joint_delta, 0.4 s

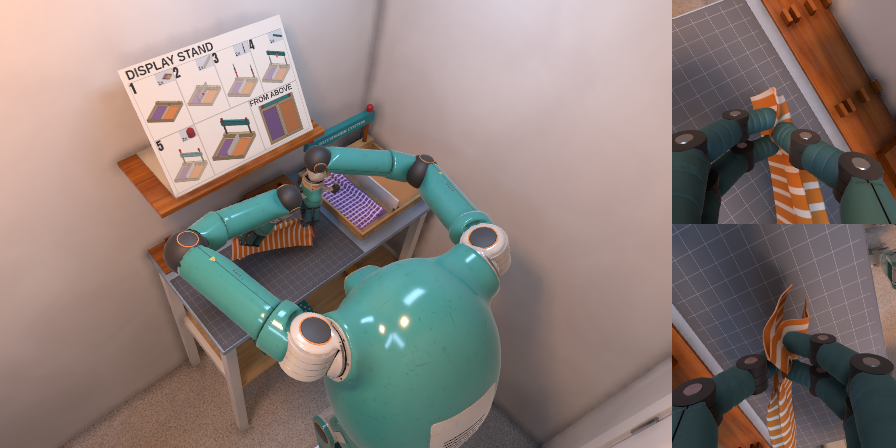R joints 85 35 -56 92 81 -97 -98, 478 -21 155, 2 10 -99, -98 19 0, 0, tips 0 -8 143, 12 7 146, -12 7 145. L joints 98 48 -84 108 -115 97 59, 510 156 153, 39 36 -85, 87 -43 23, 0, tips 0 1 144, 12 -13 145, -12 -10 146. Torso joints 470. Base. Camera -298 478 1270, 50 -39 -77, -53 -84 8

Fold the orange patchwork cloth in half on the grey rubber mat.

R532454512449548482580500t500514493i500489495m500488495 L528537465538465516396500t500485491i500509497m500514494 B500500500
